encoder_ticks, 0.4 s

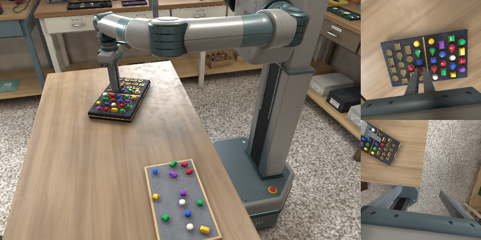R joints 121 52 -94 122 -63 97 -108, 460 -250 258, 0 0 -100, 0 -100 0, 128. L joints 95 17 -100 83 -84 82 -137, 664 41 47, 0 0 -100, 38 93 0, 13. Torso joints 662. Base. Camera 615 1064 629, -17 -78 -60, -98 21 0
3423,2635,979,3439,1330,3149,815,128,3131,2238,912,2987,1090,2983,488,13,662,0,0,2048

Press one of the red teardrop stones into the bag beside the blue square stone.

3423,2635,979,3439,1330,3148,815,128,3131,2237,912,2985,1091,2983,487,28,662,0,0,2048
